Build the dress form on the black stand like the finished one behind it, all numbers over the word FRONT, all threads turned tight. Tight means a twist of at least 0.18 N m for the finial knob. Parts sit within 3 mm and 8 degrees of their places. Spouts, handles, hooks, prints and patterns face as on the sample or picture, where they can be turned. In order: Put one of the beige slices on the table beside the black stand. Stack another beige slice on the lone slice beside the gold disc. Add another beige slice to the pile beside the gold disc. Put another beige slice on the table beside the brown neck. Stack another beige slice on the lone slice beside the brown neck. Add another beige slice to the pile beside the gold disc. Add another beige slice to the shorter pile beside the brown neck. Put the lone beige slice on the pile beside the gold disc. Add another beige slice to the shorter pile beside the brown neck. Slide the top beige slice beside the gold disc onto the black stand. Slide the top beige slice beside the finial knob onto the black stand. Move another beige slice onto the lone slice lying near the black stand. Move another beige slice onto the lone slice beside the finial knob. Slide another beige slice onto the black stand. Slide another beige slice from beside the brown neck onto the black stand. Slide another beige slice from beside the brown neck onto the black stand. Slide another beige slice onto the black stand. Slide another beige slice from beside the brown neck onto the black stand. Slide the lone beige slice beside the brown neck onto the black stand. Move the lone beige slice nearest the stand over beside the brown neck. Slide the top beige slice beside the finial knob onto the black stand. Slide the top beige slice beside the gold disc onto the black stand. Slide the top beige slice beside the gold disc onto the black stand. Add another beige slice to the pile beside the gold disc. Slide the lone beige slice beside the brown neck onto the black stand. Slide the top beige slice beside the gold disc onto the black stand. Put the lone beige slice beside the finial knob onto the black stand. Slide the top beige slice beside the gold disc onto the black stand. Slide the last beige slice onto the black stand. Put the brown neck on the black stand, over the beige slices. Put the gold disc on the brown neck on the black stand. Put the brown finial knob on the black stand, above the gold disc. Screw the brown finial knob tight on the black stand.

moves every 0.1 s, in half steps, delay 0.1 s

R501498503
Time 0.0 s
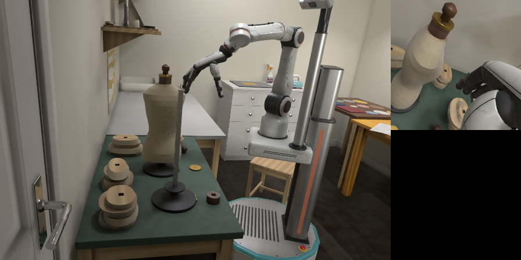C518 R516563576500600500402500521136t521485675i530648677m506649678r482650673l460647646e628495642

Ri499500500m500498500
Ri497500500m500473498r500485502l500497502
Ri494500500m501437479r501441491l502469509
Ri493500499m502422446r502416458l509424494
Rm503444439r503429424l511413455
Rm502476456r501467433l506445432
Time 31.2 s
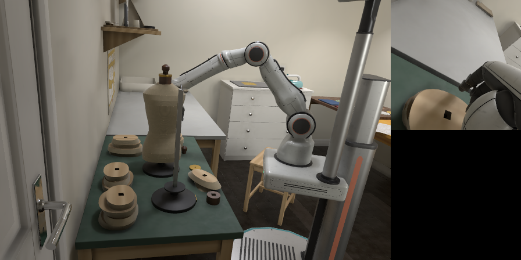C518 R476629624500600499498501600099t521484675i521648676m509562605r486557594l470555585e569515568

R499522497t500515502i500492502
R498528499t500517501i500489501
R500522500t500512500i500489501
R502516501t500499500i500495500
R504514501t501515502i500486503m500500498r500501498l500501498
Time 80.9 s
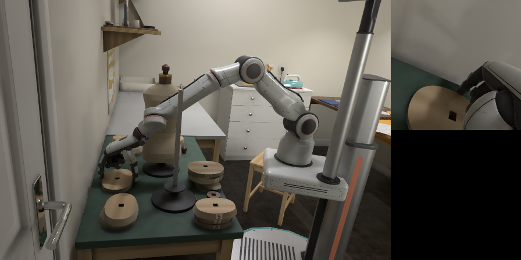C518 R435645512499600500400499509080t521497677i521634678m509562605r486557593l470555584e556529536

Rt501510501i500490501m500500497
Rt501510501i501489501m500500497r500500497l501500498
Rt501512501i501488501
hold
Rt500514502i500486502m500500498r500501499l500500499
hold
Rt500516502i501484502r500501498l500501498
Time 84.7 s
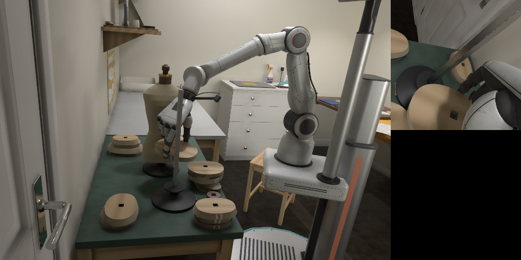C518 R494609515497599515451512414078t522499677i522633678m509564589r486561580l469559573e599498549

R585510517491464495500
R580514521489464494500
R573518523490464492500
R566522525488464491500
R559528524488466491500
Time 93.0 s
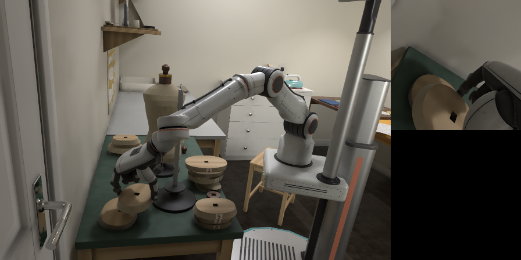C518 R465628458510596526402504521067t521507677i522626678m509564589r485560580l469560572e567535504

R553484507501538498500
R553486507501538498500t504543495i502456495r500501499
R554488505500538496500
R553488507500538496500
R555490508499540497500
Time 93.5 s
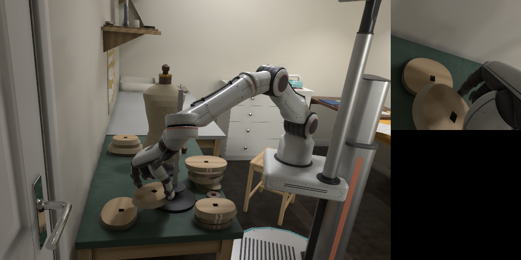C518 R479625459519596519416506554067t523507677i521626678m509564589r486561579l469560572e570533502

R555492508499540497500
R555494508501538496500
R553494507501538496500
R553496507499538497500
R553494507499538497500
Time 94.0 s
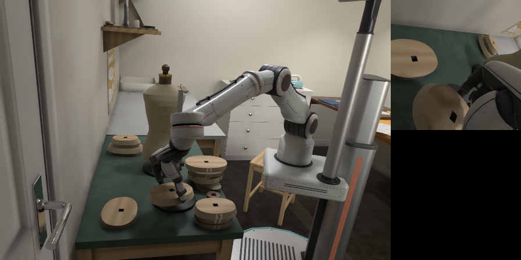C518 R493623460525596510440507580067t523507677i520626678m509564589r486561579l469560572e572533501

R553494507501538496500
R553494507501538496500t501543495
R553496507501538496500
R553494507501538496500
R552496504501538496500
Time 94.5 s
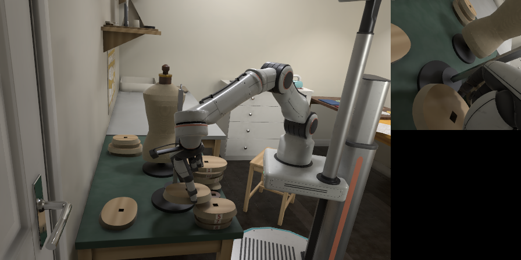C518 R506622461527596501472507596067t522507677i520626678m509564589r486561579l469560572e574531501

R550496504502538494500
R550496504502538494500
R550496504501538496500
R551494502502538494500
R548494503502538494500
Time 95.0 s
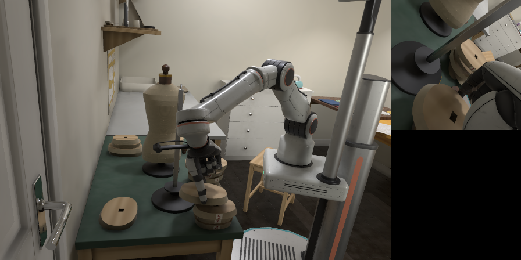C518 R518622461528596493504506600067t522507677i520626678m509564589r486561579l469560572e575528503

R544498502502536494500
R538512501504530495500t500543495
R527528502503522497500
R516534502501512496500
R506530502499504497500
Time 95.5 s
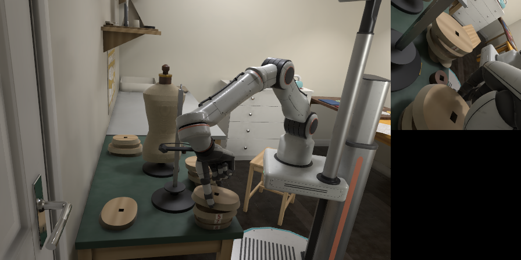C518 R528624461527595487533503594067t521507677i520626678m509564589r486561579l469560572e575527504

R501520503
R501510503
hold
hold
hold
R502498501501500503500t501522500i502477500
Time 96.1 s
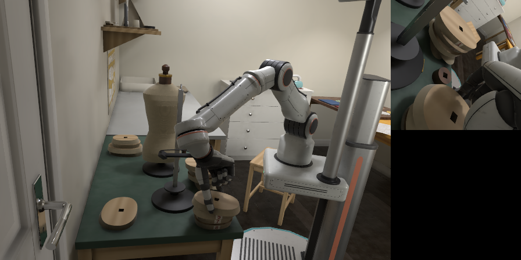C518 R529629461528595486535503594067t520507677i520626678m509564589r486561579l469560572e574529504

Rt501500500i500499500
R504498501501500503500t500499500i500501500
R504498501501500503500t500499500i500502500
R504498501501500503500t500499500i500502500
R502494501501500503500t500498500i500502500
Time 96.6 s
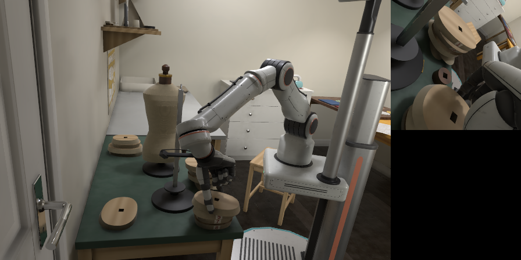C518 R529629461526596487535503594071t520504677i520629678m509564589r486561579l469560572e574528504

R501476503t500491500i500509500m500498506r500498505l501497503
R502456507500500504500t501486500i501513500m500497510l500498504
R501444530502494511500t501484499i501516498m500497511r500497510l501497508
R502444558503486520500i501509498m500500509l500499505
R502454580505482526500m500501506r500500505
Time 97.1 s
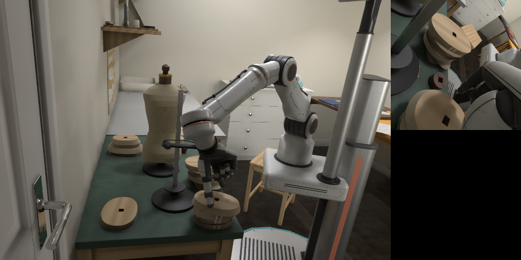C518 R529622463522597489533504594091t521490677i521643678m509561598r486558585l469557577e578523506

R501466588507480528500m500501504r500500503l501500502
R500478592508480531500r500500503l501500502
R500482592508480531500l501500502
R500486592508480531500m500500501r500499502l500500503
R500490592508478531500
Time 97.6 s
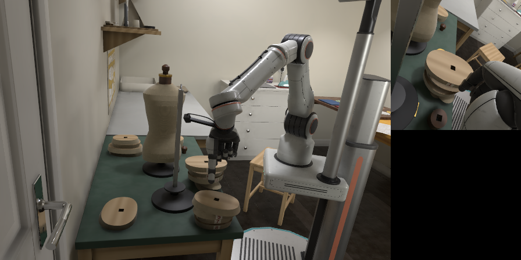C518 R527614486497600494514507599098t521485676i521647676m509562605r486558592l469556582e596504523

R499494594508480531500r500500501
R500498596508480531500l501499501
R501500594508480531500
R501504594508480531500
R501514577506484524500
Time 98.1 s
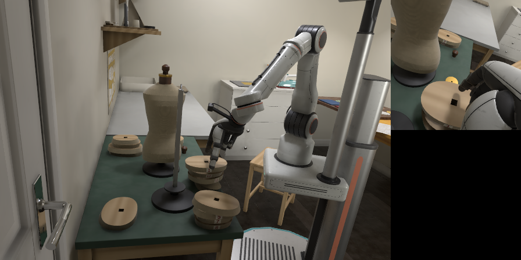C518 R525613511471595495492503600098t521485676i522647676m509562605r486557594l470555585e614496542

R500524556504490517500
R501526530503496510500
R501524513
R500514504502500501500
hold
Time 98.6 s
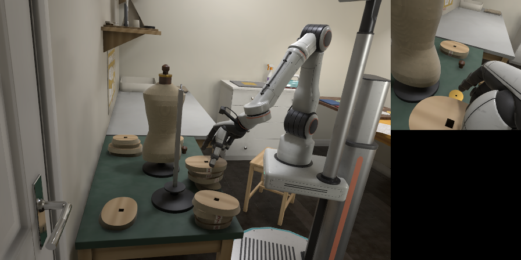C518 R524617523459591493483500599098t521485676i522647676m509562605r486557594l470555585e620495548

hold
hold
hold
hold
R501500503
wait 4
R500512500t500506501i500491502
R500524500t500511501i500485502
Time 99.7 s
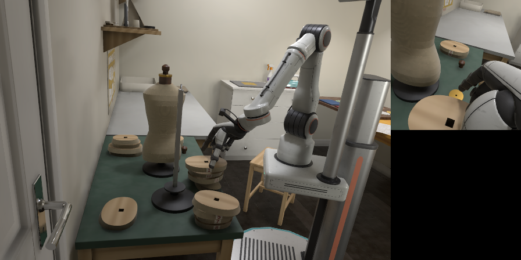C518 R524619524459591494483499598098t521485676i522647676m509562605r486557594l470555585e619495547

R499526502t500514501i500483501
R501522503t500512500i500488500
R501516503t500504500i499500500
R501514503500500500500t500515502i500485502m500500498r500500498l500501498
Rt500531502i502468501m500499495r500500496l501500496
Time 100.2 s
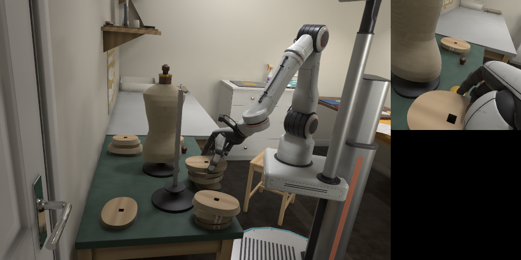C518 R524624524458591494483499598080t522497676i521634677m509562605r486557594l470555585e615495544

Rt501544500i503455498r500500496l501501496
R502500501m500500495r500500496l501501496
Rt501544498i503455497m500500495r500500496l501501496
R502498501t500544498r500500496
R499482502m500500496r500501496l500501497
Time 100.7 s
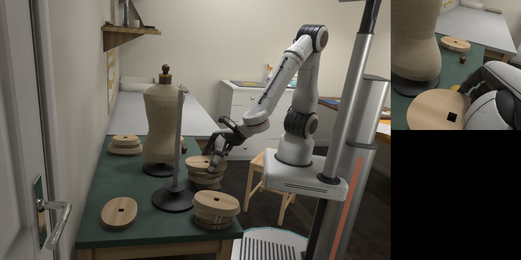C518 R524625524458591494483499598076t522499677i521632678m509562598r486557588l470557579e615495544

R500458500500498500500m500500496r500501496l500501497
R497426497500488500500
R493404491499478497500m500500496r499501496l500501497
R490398488499472497500
R487400482499466497500t503544498m500501497r499502497l500501498
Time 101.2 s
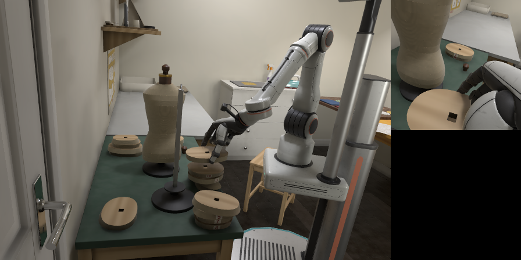C518 R523611522460591490474500597076t521499677i522632678m509562592r486558583l470558575e625494553

R487402482499464497500
R490402481497464497500m500502499r500502499l500501499
R488402481498462499500
R490404481498464499500
R490404481497464501500
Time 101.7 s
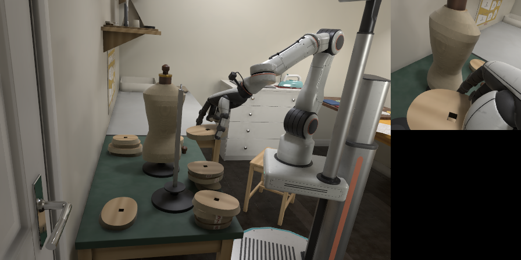C518 R521585516469592476444502583077t521499677i522632678m509564589r486560580l469560572e642497566

R491406479497462501500
R493408480499464502500
R493406480499464502500
R493408480499464502500
R491410479499462504500
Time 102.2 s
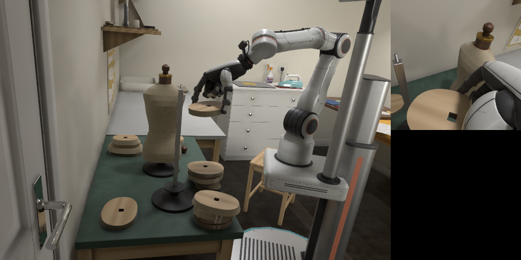C518 R519562510477592467422503562077t521499677i522632678m509564589r486560580l469560572e651500568

R489410479499462504500
R487412478497464503500
R477422476497464503500
R467432473499464504500
R452450467499464504500
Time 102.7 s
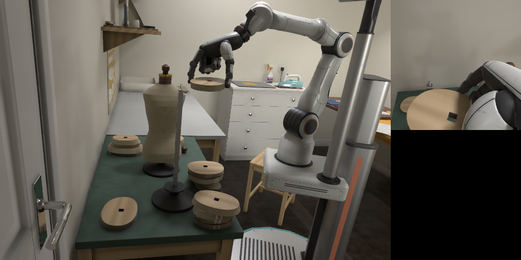C518 R516537503489591460404501529077t521499677i522632678m509564589r486560580l469560572e649499562

R439466462497464503500
R429482461497464503500
R427494460497464503500
R437514468497472501500
R453528476497480501500t504544499i502455497r500501499
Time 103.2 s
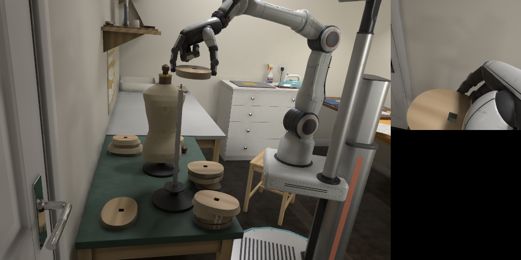C518 R500528492502591459400500494077t521499677i522632678m509564589r486560580l469560572e628495553

R478528490
R496524499
hold
R504504501
hold
